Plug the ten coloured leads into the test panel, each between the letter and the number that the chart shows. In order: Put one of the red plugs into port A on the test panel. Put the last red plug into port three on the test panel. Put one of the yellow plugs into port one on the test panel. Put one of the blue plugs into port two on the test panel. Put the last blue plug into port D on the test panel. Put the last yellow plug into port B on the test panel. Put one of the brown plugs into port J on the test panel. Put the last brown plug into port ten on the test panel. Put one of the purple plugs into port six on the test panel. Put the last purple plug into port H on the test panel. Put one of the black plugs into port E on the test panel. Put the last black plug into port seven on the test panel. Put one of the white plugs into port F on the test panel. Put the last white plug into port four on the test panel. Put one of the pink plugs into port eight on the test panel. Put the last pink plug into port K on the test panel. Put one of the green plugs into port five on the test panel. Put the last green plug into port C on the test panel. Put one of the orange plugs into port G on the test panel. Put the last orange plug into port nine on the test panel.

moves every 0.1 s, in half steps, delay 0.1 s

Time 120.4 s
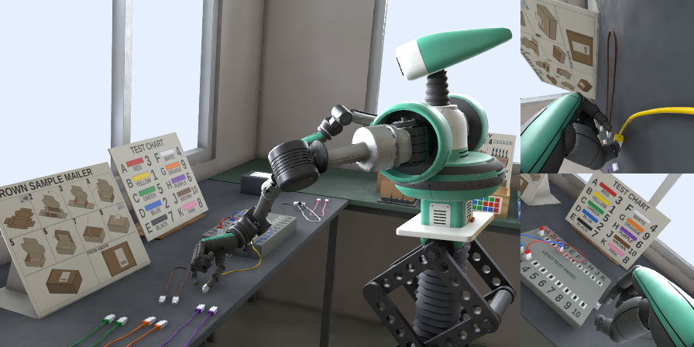C512 R543607771495599486401497515008t516530624i515564625m507544574r490540566l478540560e651572799 L475653636488561422599506489009t516470624i515436625m507456574r490460566l478461560e524570607

L494488501
L508474499e501484490
L521470497
L527474495
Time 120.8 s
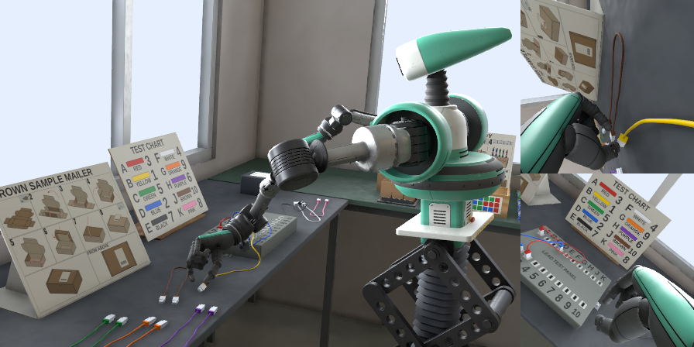C512 R543607771495599486401497515008t516530624i515564625m507544574r490540566l478540560e651572799 L473652637488561422599506489009t516470624i515436625m507456574r490460566l478461560e524569606

L519486496
hold
hold
hold
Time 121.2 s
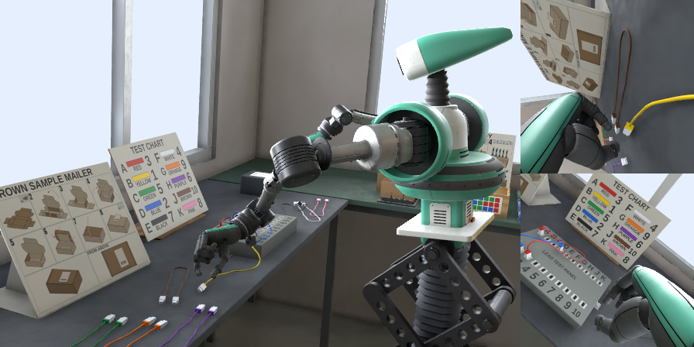C512 R543607771495599486401497515008t516530624i515564625m507544574r490540566l478540560e651572799 L477647636487561422599506489009t516470624i515436625m507456574r490460566l478461560e525567604

L500498500501504506500
L500496500506508515500
L500494500509514521500
L500494500513516524500
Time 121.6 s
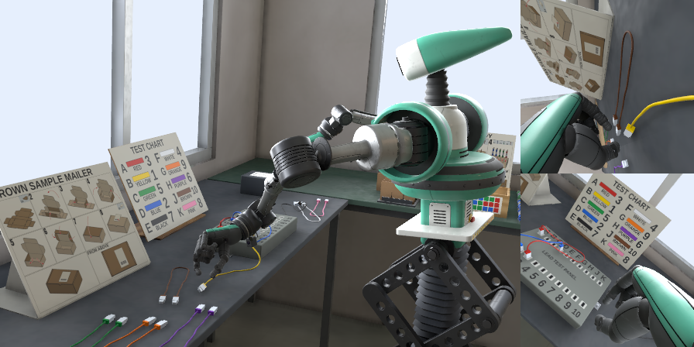C512 R543607771495599486401497515008t516530624i515564625m507544574r490540566l478540560e651572799 L477647637483562423598511486009t516470624i515436625m507456574r490460566l478461560e525567603

L500496502511514522500
L500498500508510515500
L498498500503506508500
hold
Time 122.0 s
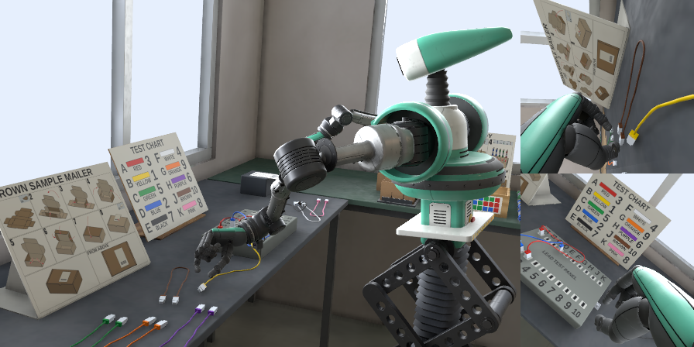C512 R543607771495599486401497515008t516530624i515564625m507544574r490540566l478540560e651572799 L476646637467564430594526478009t516470624i515436625m507456574r490460566l478461560e527567599

hold
hold
L502514500502500500500
L502528500
L500534500
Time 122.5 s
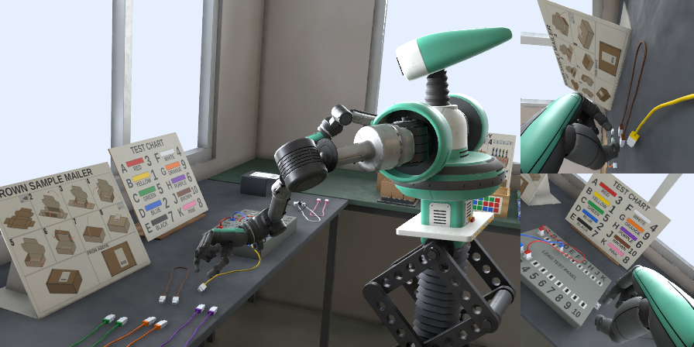C512 R543607771495599486401497515008t516530624i515564625m507544574r490540566l478540560e651572799 L476647637465564431594527478009t516470624i515436625m507456574r490460566l478461560e528568599

L498530500e494508517
L500528500e494506515
L500524500
hold
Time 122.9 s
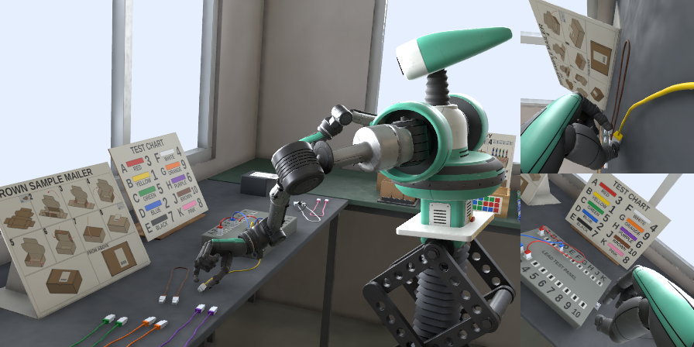C512 R543607771495599486401497515008t516530624i515564625m507544574r490540566l478540560e651572799 L476654637465564432594527478009t516470624i515436625m507456574r490460566l478461560e526570602

hold
L500504498t503502501
Lt504502501
Lt504500501i500501500
Lt503497501i500503501
hold
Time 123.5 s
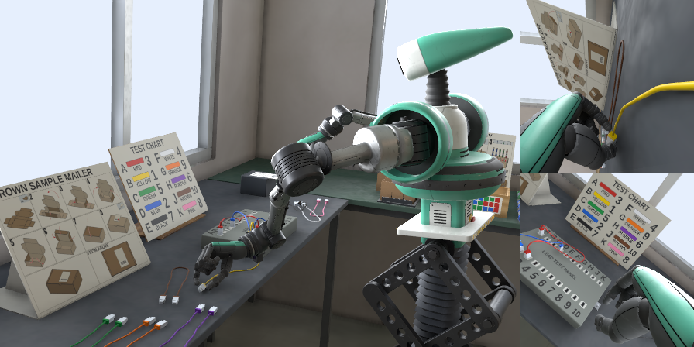C512 R543607771495599486401497515008t516530624i515564625m507544574r490540566l478540560e651572799 L476655638465564432594527478007t512468624i515436625m507456574r490460566l478461560e526571603

Lt503496500i500505500
Lt503495500i501507499
Lt503497500i500502499
Lt504495499i501506498l501500499
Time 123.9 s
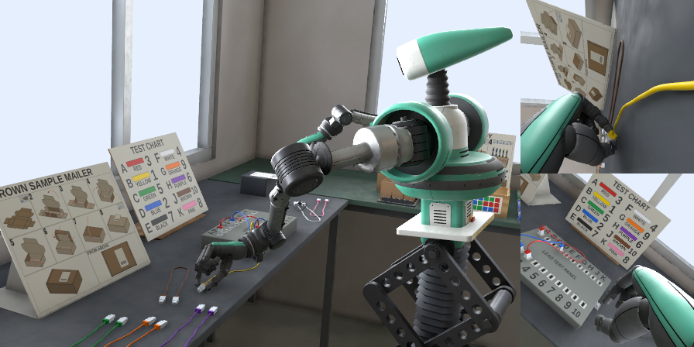C512 R543607771495599486401497515008t516530624i515564625m507544574r490540566l478540560e651572799 L476655638465564432594527478003t512465624i515440626m507456574r490460566l478461560e526571603

Lt504490496i502511496m500500497r500500497l501500497
Lt505486495i503516495
Lt504487495m500500497r500500497
Lt504488496m500500497r500500497l501500497
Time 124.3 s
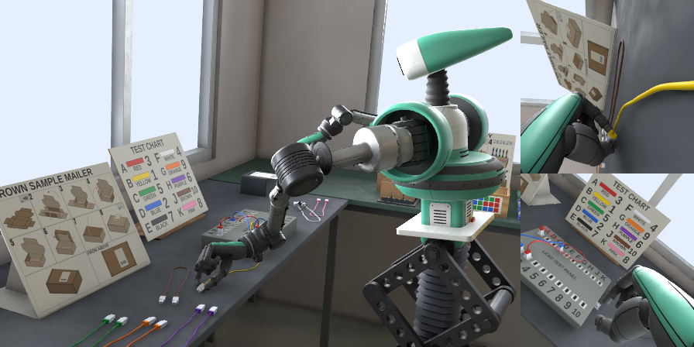C512 R543607771495599486401497515008t516530624i515564625m507544574r490540566l478540560e651572799 L476655637465564432594527478000t512463623i516441625m507456572r490460563l479461557e526571603

Lm500500497
Lm500500497r500500497
Lm500500497r500500497l500500498
L502502498
